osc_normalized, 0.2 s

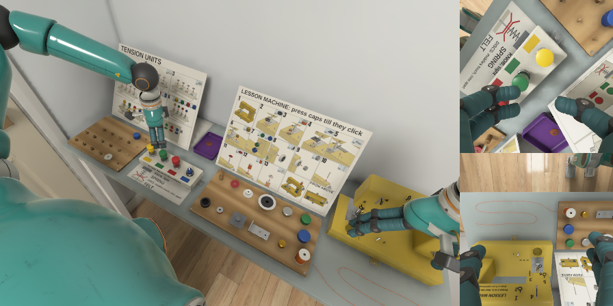R 355 -467 245, 0 0 -100, 0 100 0, 126, tips 0 -75 146, 12 74 147, -12 74 147. L 462 193 105, 0 -1 -100, 80 60 0, 38, tips 0 30 130, 12 -26 131, -12 -26 131. Base. Camera 78 -225 656, 61 25 -75, 44 -90 6

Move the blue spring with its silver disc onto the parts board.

[0.000, 0.000, 0.000, 0.000, 0.000, 0.000, -1.00, 0.000, 0.000, 0.000, 0.000, 0.000, 0.000, 0.000, 0.000, 0.000, -0.037, -0.170, -0.026, 0.000, 0.000, 0.000, 0.41, 0.000, 0.036, 0.023, 0.000, 0.010, -0.003, 0.000, 0.013, -0.003, 0.000, 0.000, 0.000]
